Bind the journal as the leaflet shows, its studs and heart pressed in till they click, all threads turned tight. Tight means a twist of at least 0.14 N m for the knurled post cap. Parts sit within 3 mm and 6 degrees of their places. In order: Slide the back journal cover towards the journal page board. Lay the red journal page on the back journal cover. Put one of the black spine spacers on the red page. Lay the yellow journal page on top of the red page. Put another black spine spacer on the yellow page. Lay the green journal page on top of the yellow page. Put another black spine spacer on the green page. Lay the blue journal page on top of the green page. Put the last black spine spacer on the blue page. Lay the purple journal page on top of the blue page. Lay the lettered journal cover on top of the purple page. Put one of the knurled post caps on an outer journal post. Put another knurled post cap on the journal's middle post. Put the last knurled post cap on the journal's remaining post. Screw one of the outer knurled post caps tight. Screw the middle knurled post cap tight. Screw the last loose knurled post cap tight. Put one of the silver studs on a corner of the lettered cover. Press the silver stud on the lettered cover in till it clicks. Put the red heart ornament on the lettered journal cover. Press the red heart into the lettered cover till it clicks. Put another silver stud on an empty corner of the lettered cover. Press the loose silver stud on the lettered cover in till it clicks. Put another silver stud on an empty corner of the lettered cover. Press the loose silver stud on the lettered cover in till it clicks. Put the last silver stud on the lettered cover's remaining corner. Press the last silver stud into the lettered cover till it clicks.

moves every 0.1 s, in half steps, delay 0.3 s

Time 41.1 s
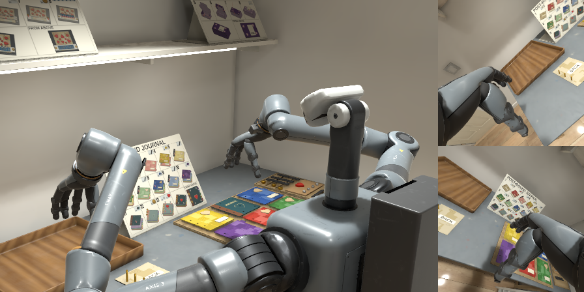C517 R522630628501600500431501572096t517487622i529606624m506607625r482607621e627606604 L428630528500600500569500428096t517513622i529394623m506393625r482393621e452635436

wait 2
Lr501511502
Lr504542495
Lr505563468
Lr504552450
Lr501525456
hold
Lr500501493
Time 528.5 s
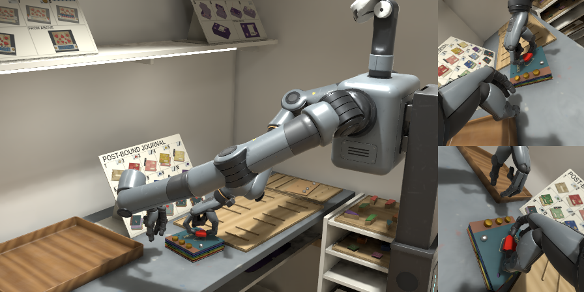C517 R490694649496600501402496518017t517523607i526569609m506545565r487542558e568595698 L456685629500600500463500407029t517476624i526430625m506430624r487460567e514609567

R497508502500506497500
R498510504499508496500
R498510504
R498508504
R498510501
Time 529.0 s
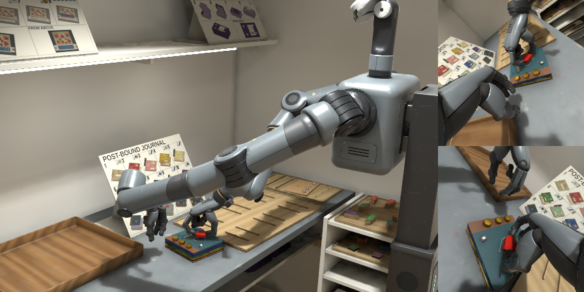C517 R489696650498600501402498522017t517523607i526569609m506545565r487542558e568596696 L456685629500600500463500407029t517476624i526430625m506430624r487460567e514609567

R500508500
R502506499
hold
R500506500
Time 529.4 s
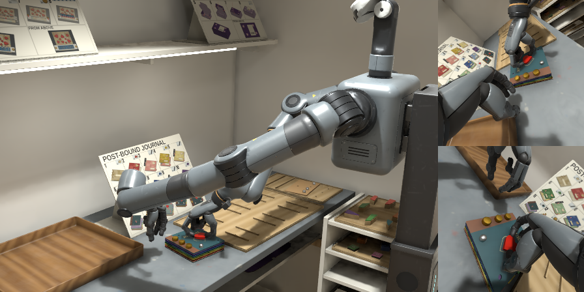C517 R489698651499600500403499523017t517523607i526569609m506545565r487542558e568597695 L456685629500600500463500407029t517476624i526430625m506430624r487460567e514609567

hold
hold
hold
R501502502
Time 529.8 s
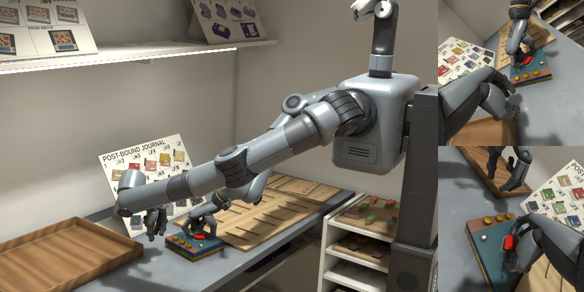C517 R489698650498600500403498523017t517523607i526569609m506545565r487542558e569598695 L456685629500600500463500407029t517476624i526430625m506430624r487460567e514609567

hold
R502502499
hold
hold
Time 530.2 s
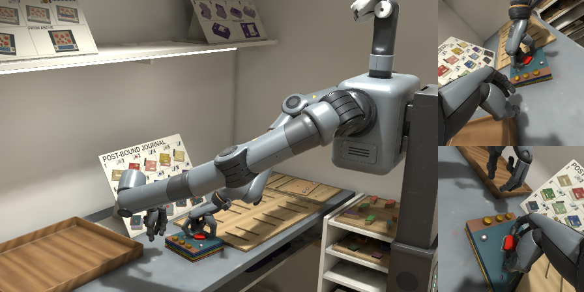C517 R489698650498600500403498523017t517523607i526569609m506545565r487542558e569598695 L456685629500600500463500407029t517476624i526430625m506430624r487460567e514609567

R500504500
R500504500
R500504500
hold
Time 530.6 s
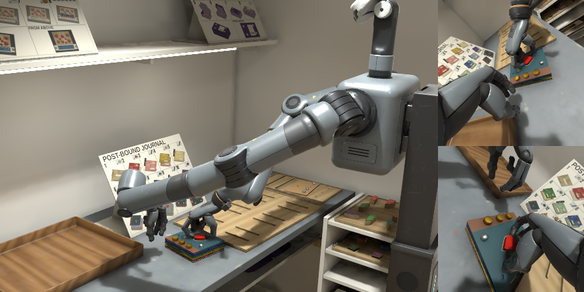C517 R489698650498600500403498523017t517523607i526569609m506545565r487542558e569598695 L456685629500600500463500407029t517476624i526430625m506430624r487460567e514609567

hold
Rt501501500i500496500
R500502500t500501500i500499500
R500498500t500499500i500501500
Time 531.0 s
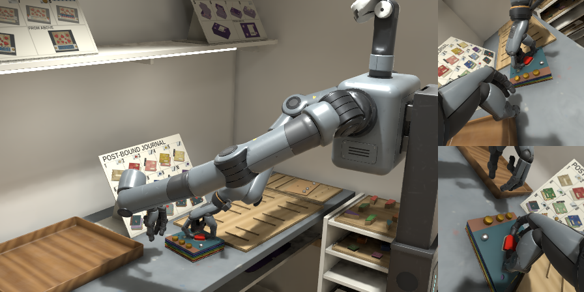C517 R489699650498600500403498523017t517523607i526569609m506545565r487542558e569598695 L456685629500600500463500407029t517476624i526430625m506430624r487460567e514609567

R500496500t500498500
R500490500t500497500i500501500
R500482500t500502500i500498499m500499510r500498509
R500482500t501507499i500494498m500499508r500498507
R503490500t501512498i499490497m500500503r500500502
R503496500t501512497i499489496m500500497r500500497
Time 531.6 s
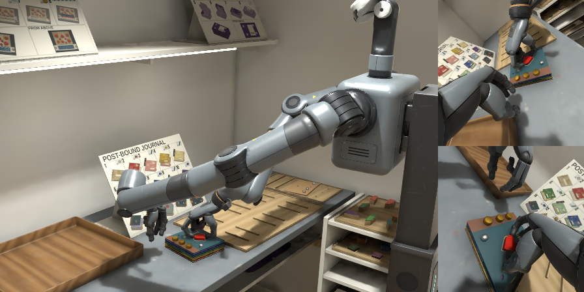C517 R489697650499600500403498523020t517521607i526571609m506545565r487542558e568597696 L456685629500600500463500407029t517476624i526430625m506430624r487460567e514609567

R501498502r500500497
Rm500500497r500500497
R503500500m500500497
Rm500500497r500500497
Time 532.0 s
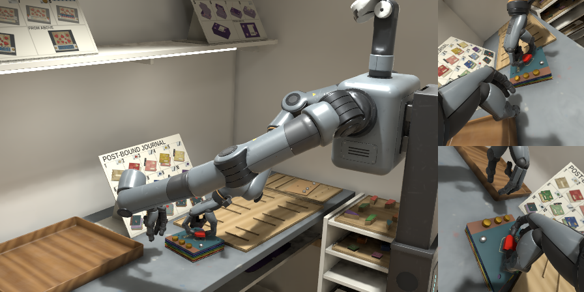C517 R489695650498600500403498523016t516524608i526569608m506544570r487541562e568596697 L456685629500600500463500407029t517476624i526430625m506430624r487460567e514609567

hold
R500502500m500500497r500501498
R500506500
R500510500
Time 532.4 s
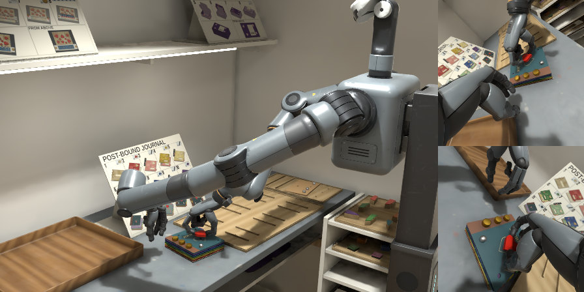C517 R490695650498600500403498523016t516524608i526569608m506544567r487541559e568596697 L456685629500600500463500407029t517476624i526430625m506430624r487460567e514609567

R500514500t503511496m500501499r500501499
R501514502e496506488
R502514499e500504490
R500516500
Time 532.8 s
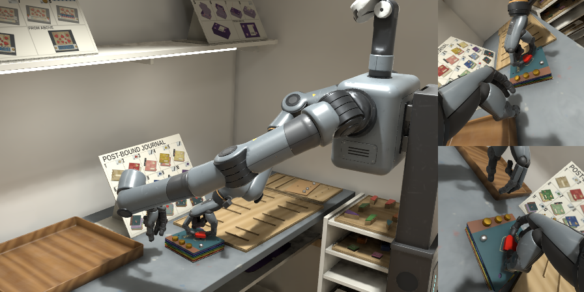C517 R489697650499600500403499523016t516524608i526569608m506544564r487542557e569597696 L456685629500600500463500407029t517476624i526430625m506430624r487460567e514609567

R501520502
R501516502
R501518502
hold
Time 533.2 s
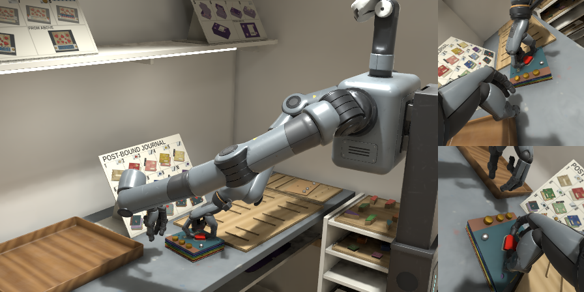C517 R489699650498600500403498523016t516525606i526569608m506545563r486542557e569598695 L457685629500600500463500407029t517476624i526430625m506430624r487460567e514608567

R501514502
R501502502
R501488502502502499500
R501472502
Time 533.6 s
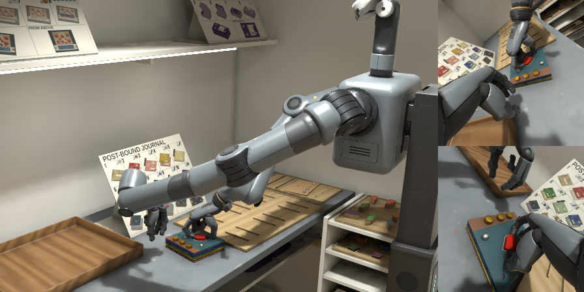C517 R489699650498600500403498523015t516525606i526569607m506545563r486542557e569599695 L457684629500600500463500407029t517476624i526430625m506430624r487460567e514608567

R500460500
R502466499
R502480499e498480507
R500492500e496486501
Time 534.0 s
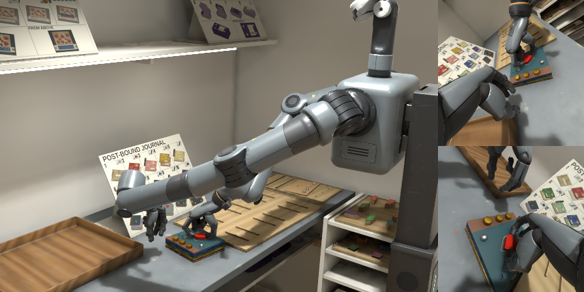C517 R489695650499600501403499524016t517525607i526569608m506545563r486542557e568595697 L456685629500600500463500407029t517476624i526430625m506430624r487460567e514608567

hold
hold
hold
hold
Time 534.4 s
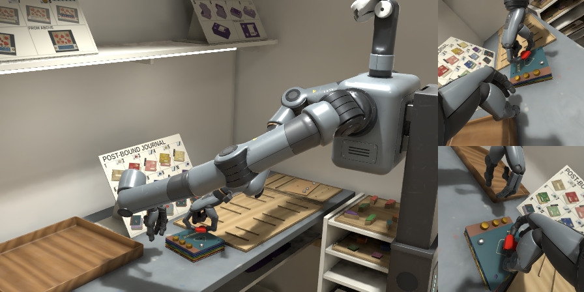C517 R490692650499600501403499524016t517525607i526569608m506545563r486542557e568592698 L456685629500600500463500407029t517476624i526430625m506430624r487460567e514609567

R500504500
R498512501497500500500
R498516501496500501500
R500516500496502501500
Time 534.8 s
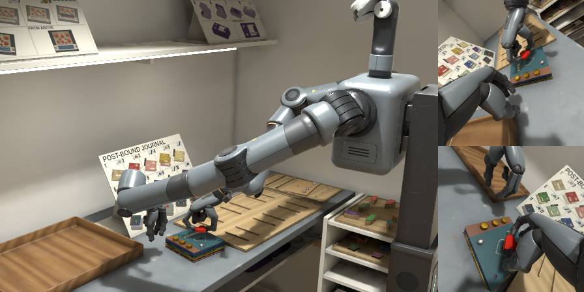C517 R490692650499600501403499524016t517525607i526569608m506545563r486542557e568593698 L456685629500600500463500407029t517476624i526430625m506430624r487460567e514609567

R501516502496502501500
R501514502
R500514500498500501500
R500512500
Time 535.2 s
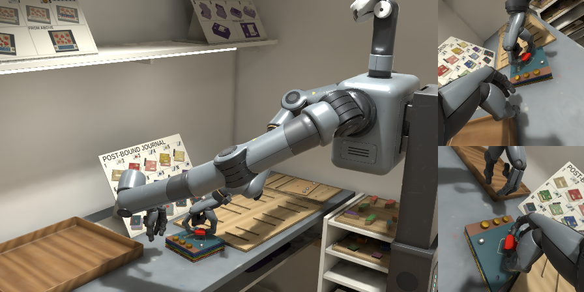C517 R489695650499600498403499525016t517525607i526569608m506545563r486542557e569596697 L456685629500600500463500407029t517476624i526430625m506430624r487460567e514609567

R500510500
R500506500
R500506500
R500504503500502500500
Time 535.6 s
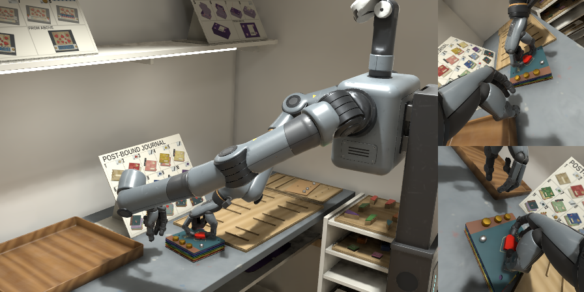C517 R489698651498600497403499525016t517525607i526569608m506545563r486542557e569598697 L456685629500600500463500407029t517476624i526430625m506430624r487460567e514609567

R501504502
hold
R500502500
hold
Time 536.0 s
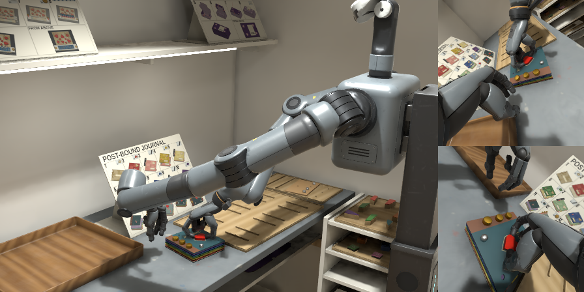C517 R489699650498600497403499525016t517525607i526569608m506545563r486542557e570599696 L456685629500600500463500407029t517476624i526430625m506430624r487460567e514609567

Rt501510497i499490497
Rt501508498i500492498
Rt500503499i500497499
Rt500499500i500501500
Rt500498500i500501500
Rt500498500i500501500
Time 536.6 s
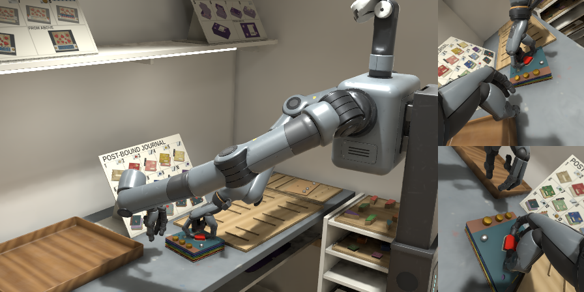C517 R489699650498600497403499526016t517525606i526569608m506545563r486542557e569599696 L456685629500600500463500407029t517476624i526430625m506430624r487460567e514609567

Rt500497500i500502500
Rt500496500i500503500
Ri500504500
Rt501497500
Rt501498501
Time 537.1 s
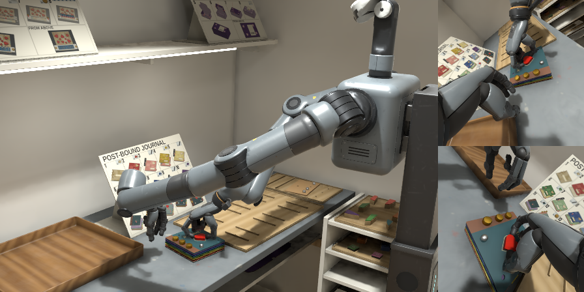C517 R489699650498600497403499526020t516522606i526572608m506545563r486542557e570599696 L456685629500600500463500407029t517476624i526430625m506430624r487460567e514609567

R500500500
R500496500
R500492500i500499501
R500484500i500499500m500499502r500499502
R501480502t500502501i500498501m500499512r500498510
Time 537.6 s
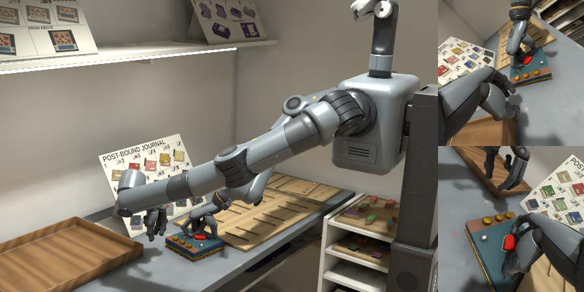C517 R489699650498600497403499525024t517519607i527575608m506545563r486542557e569599697 L456685629500600500463500407029t517476624i526430625m506430624r487460567e514609567

R501484502t500504501i500496501e496482505
R500490500i500496500
R502496499t500504500i500495500
R503498498i500495500
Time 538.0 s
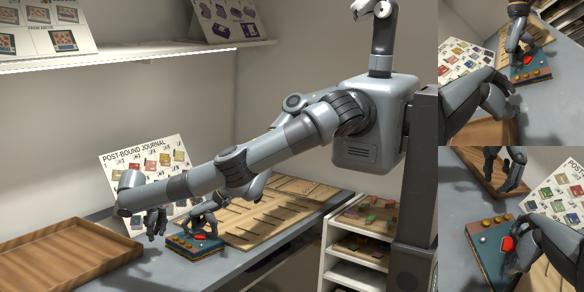C517 R489696651498600497403499526023t517519608i526574609m506543570r487540562e569596698 L456685629500600500463500407029t517476624i526430625m506430624r487460567e514609567

Ri500495500
Rt500502500i500495500
R501500502t500503500i500495500
Rt500503500i500495500
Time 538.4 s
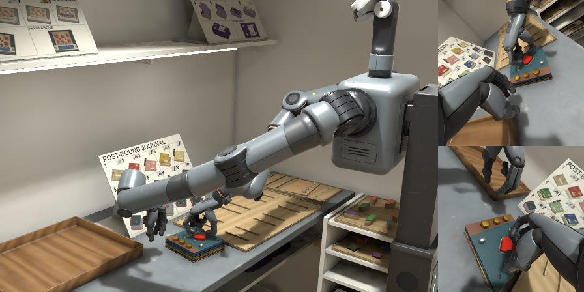C517 R490695650498600497403499525016t517523608i526568609m506544575r487540567e569595698 L456685629500600500463500407029t517476624i526430625m506430624r487460567e514608567

R500504500t500503500i500495500
R500506500t500504500i500495500
R500510500i500495500
R502514499t500504500i500495500
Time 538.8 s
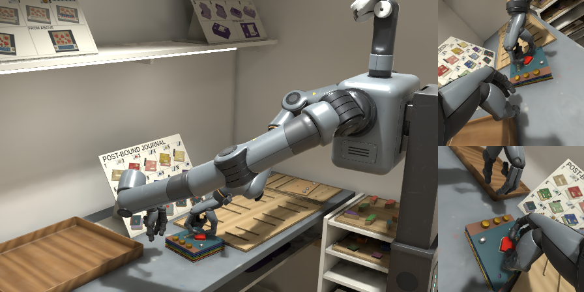C517 R490695650498600497403499525009t518526608i525562609m506544575r487540567e569596698 L456685629500600500463500407029t517476624i526430625m506430624r487460567e514608567

R502514499t500503500i500495500
R501518502t500503500i500495500
R501522502t500503500i500495500
R501528502t500504501
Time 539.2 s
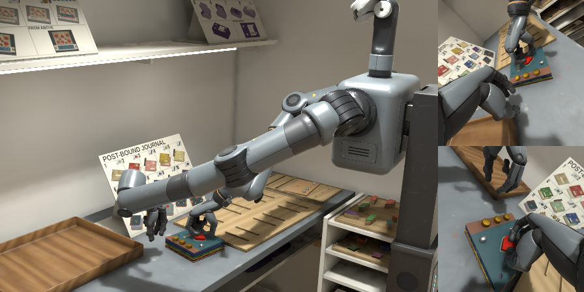C517 R490696650498600497403499525002t517531607i525556609m506544575r487540567e569597697 L457685629500600500463500407029t517476624i526430625m506430624r487460567e514608567

R503530500
R503530500
Rt501502501i500498500m500500499r500500499
R501526502t501504500i500497499m500500498r500500498
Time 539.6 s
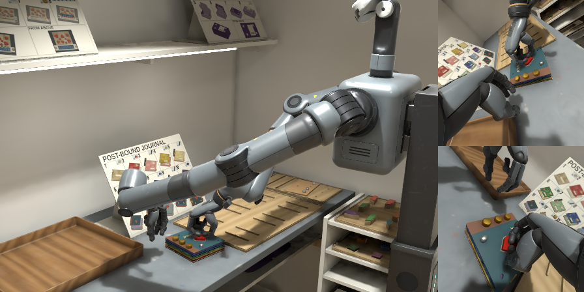C517 R490697650497600497403498526000t517533606i524550607m506544575r487540567e569598697 L457684629500600500463500407029t517476624i526430625m506430624r487460567e514608567

R501516502t500502501i500501500r500500499
R501500502t500497502i501511502m500500501e497490502
R500482503t500492504i502517503r500500502
R498468501i501516502
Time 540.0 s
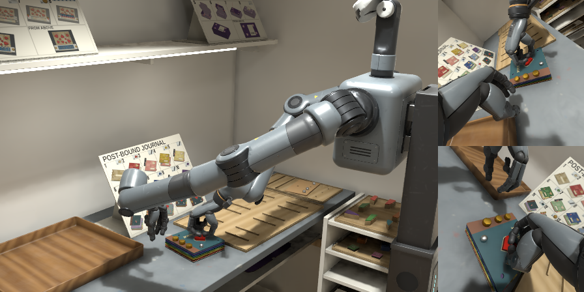C517 R490697650498600496403499525000t517534605i524548606m506544574r487540565e570598697 L457684629500600500463500407029t517476624i526430625m506430624r487460567e514609567

R500468500t500495501i501508501r500500501
R503478500
R502488499
hold
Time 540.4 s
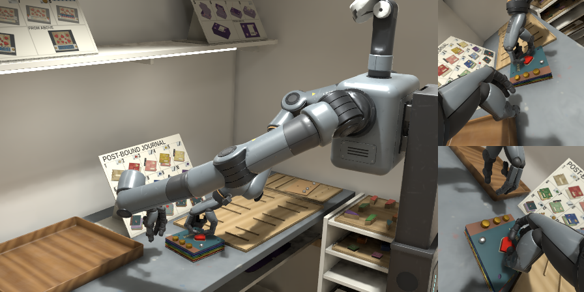C517 R490693650498600497403499526010t517528608i526565609m506544575r487540567e569594699 L456685629500600500463500407029t517476624i526430625m506430624r487460567e514609567

hold
hold
R504496505
R509492508500502500500
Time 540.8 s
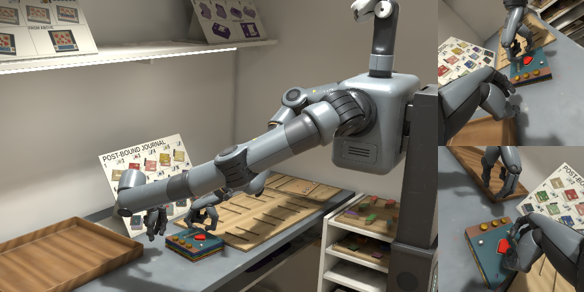C517 R490691650498600497403499526011t517527608i526566609m506544575r487540567e569593700 L456685629500600500463500407029t517476624i526430625m506430624r487460567e514609567

R518490524500506500500
R530490540500510500500e515482539
R546492558500514500500e523480553
R557496572500518500500e531482561
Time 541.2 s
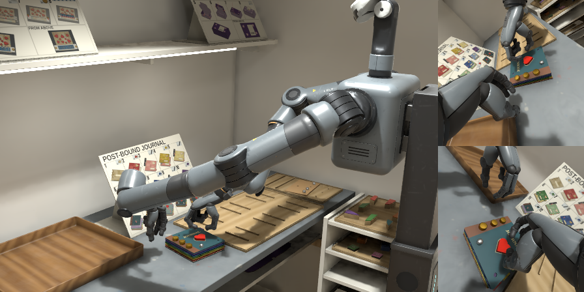C517 R491690652498600497404499527011t517527608i526566609m506544575r487540567e570592703 L456685629500600500463500407029t517476624i526430625m506430624r487460567e514609567

R563498580500520500500e534482562
R566500583502520499500
R567500582500522497500
R568500584500522497500e551486557
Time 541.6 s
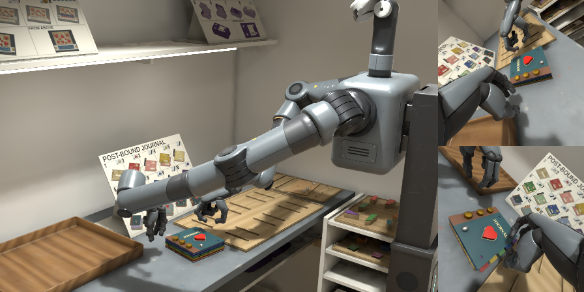C517 R501689665497600497407499538011t517527608i526566609m506544575r487540567e576588715 L456685629500600500463500407029t517476624i526430625m506430624r487460567e514609567

R568502584502520499500e551486551
R566502583502520499500e555486549
R566502583502522499500e558486547
R566502583502522499500e556484541
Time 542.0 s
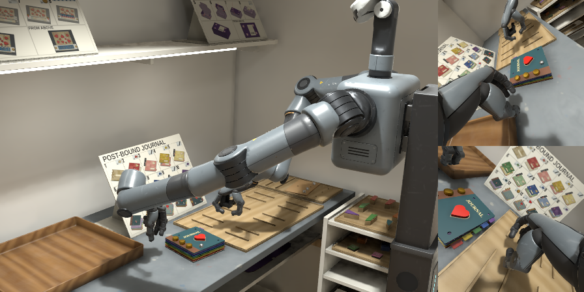C517 R516688683497600498414499551011t517527608i526566609m506544575r487540567e587585728 L456685629500600500463500407029t517476624i526430625m506430624r487460567e514608567

R566502583502522499500e559482538
R566500583500522500500
R566500583500520500500e583496537
R566502583502520499500
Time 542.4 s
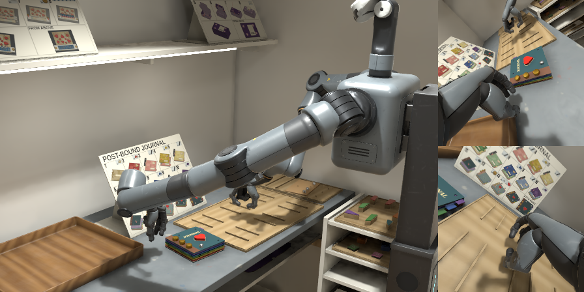C517 R530689701497600499424498564011t517527608i526566609m506544575r487540567e599582737 L456685629500600500463500407029t517476624i526430625m506430624r487460567e514609567

R566500583502522499500
R564500582502522499500
R564502582502520499500
R566502583500520500500
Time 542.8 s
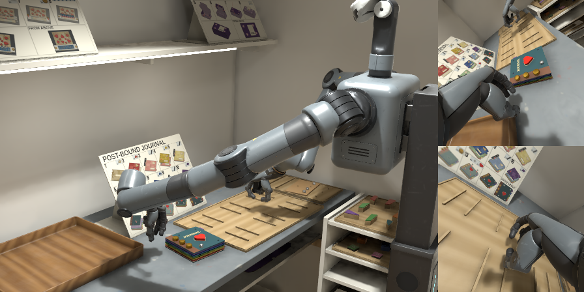C517 R545689720497600500435498576011t517527608i526566609m506544575r487540567e616580744 L456685629500600500463500407029t517476624i526430625m506430624r487460567e514608567

R567500585500522500500
R568500584502522499500
R566500583502520499500
R564500582502520499500
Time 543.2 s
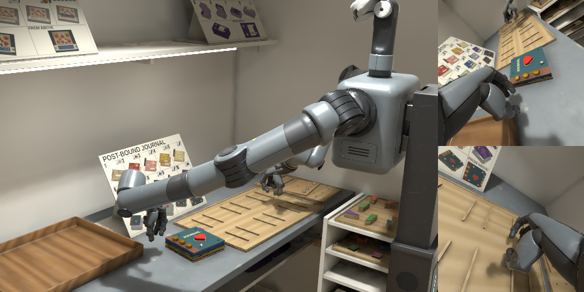C517 R559689738498600501447498585011t517527608i526566609m506544575r487540567e631577746 L456685629500600500463500407029t517476624i526430625m506430624r487460567e514608567

R566500583503522500500
R567500585501522502500e538482494
R566502583500520500500
R564500584502520499500
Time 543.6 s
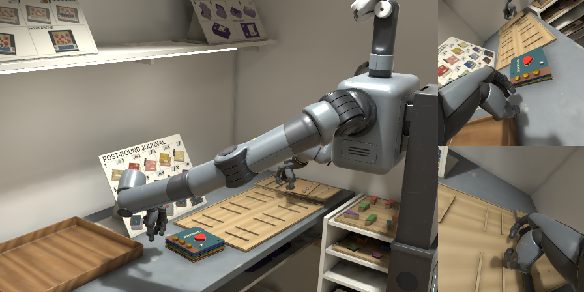C517 R572689754499600502459498591011t517527608i526566609m506544575r487540567e641574746 L456685629500600500463500407029t517476624i526430625m506430624r487460567e514608567

R564500582502522499500
R562502578502520499500
R555508569500516500500
R543514553500514500500
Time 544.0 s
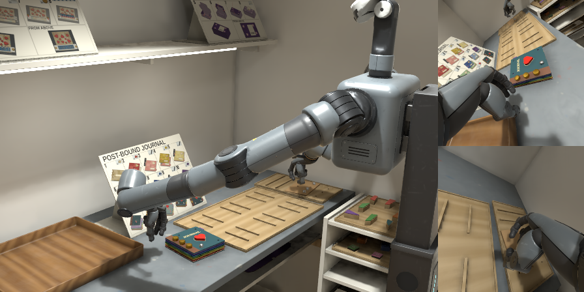C517 R588689774499600503476497597011t517527608i526566609m506544575r487540567e650571744 L456685629500600500463500407029t517476624i526430625m506430624r487460567e514609567

R527516535502510499500
R514518519
R506516508500502500500
R501510502
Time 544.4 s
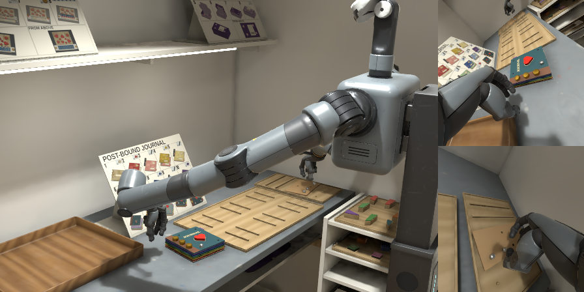C517 R599691788500600503488497599011t517527608i526566609m506544575r487540567e652572744 L456685629500600500463500407029t517476624i526430625m506430624r487460567e514609567

R500504500
hold
hold
hold
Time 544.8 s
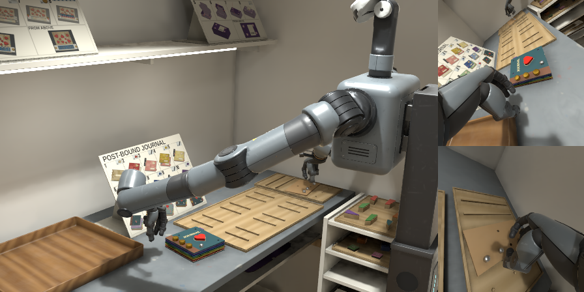C517 R600694790500600503490497599011t517527608i526566609m506544575r487540567e651573744 L456685629500600500463500407029t517476624i526430625m506430624r487460567e514609567

hold
R502506499
R502516499
R502530499
R502538499503502500500
R502534499
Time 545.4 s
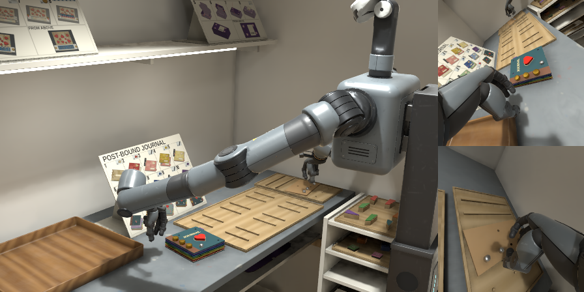C517 R600695789500600503490497599011t517527608i526566609m506544575r487540567e651575745 L456685629500600500463500407029t517476624i526430625m506430624r487460567e514609567

R503528498
R502518499
R500510500
hold
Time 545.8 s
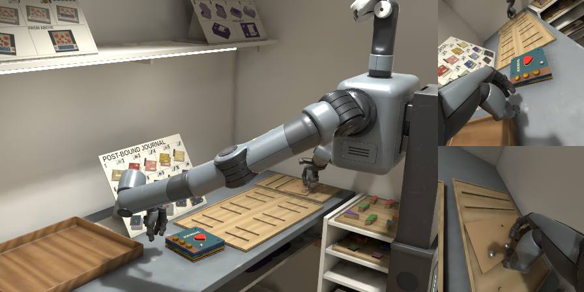C517 R600702789500600505490495599011t517527608i526566609m506544575r487540567e648580745 L456685629500600500463500407029t517476624i526430625m506430624r487460567e514609567

R500506500
Rt500502501i500497500
Rt500505501i499495500
Ri499495500
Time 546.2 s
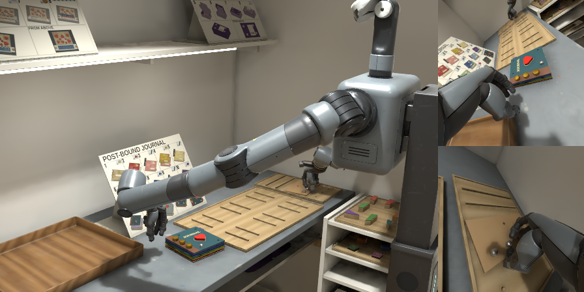C517 R600704789499600505490495599011t517527607i526566609m506544575r487540567e647581745 L456685629500600500463500407029t517476624i526430625m506430624r487460567e514609567

Ri499495500
Ri499495500
Rt500501500i499495500
Rt500501500i499495499
Rt500498500i500499499
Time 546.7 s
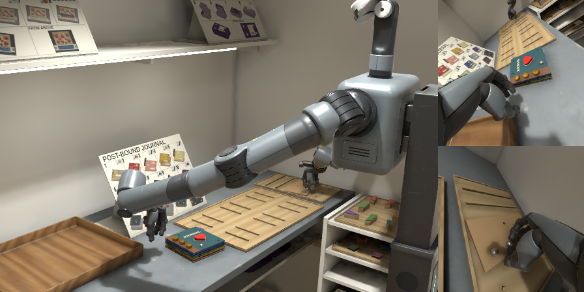C517 R600704789499600505490495599005t517531607i525561609m506544575r487540567e647581745 L456685629500600500463500407029t517476624i526430625m506430624r487460567e514609567

Rt501501499i500498498m500500498r500500498
Rt501502499i500498498m500500497r500500497
Rt501503500i500496499
Ri500497499m500500497r500500497
Rt500503500i500497499m500500497r500500497
